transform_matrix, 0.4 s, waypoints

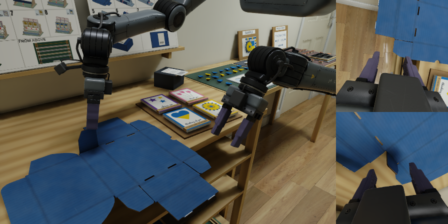R 694 -124 97, 19 4 -98, 39 91 11, 74. L 459 161 98, 49 -5 -87, 0 -100 6, 54. Base. Camera 913 476 423, -57 -69 -44, -78 62 3
right matrix: -0.900 0.393 0.188 0.694 0.406 0.913 0.037 -0.124 -0.158 0.110 -0.981 0.097; gripper: 0.074
left matrix: 0.869 0.002 0.494 0.459 0.029 -0.998 -0.047 0.161 0.493 0.055 -0.868 0.098; gripper: 0.054
base: 0.000 0.000 0.000

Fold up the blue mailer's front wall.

right matrix: -0.278 0.942 0.190 0.694 0.960 0.276 0.037 -0.124 -0.018 0.193 -0.981 0.098
left matrix: 0.843 0.011 0.538 0.452 0.035 -0.999 -0.034 0.133 0.537 0.047 -0.842 0.084; gripper: 0.044
